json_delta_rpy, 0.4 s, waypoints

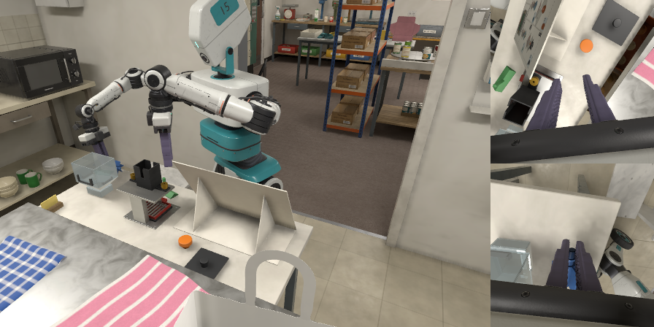R 495 -364 59, -9 22 -97, -93 -37 0, 11. L 469 229 317, 0 0 -100, 53 85 0, 36. Base. Camera 889 1083 810, -57 -66 -48, -76 66 0

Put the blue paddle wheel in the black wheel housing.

{"right": {"position": {"x": -58.5, "y": 104.1, "z": 104.3}, "rotation": {"roll": 0.0, "pitch": 0.1, "yaw": -0.3}, "grip": 0.00}, "left": {"position": {"x": -0.1, "y": -0.1, "z": -0.3}}, "base": {"forward": -0.1, "left": 0.0, "turn_left": 0.0}}
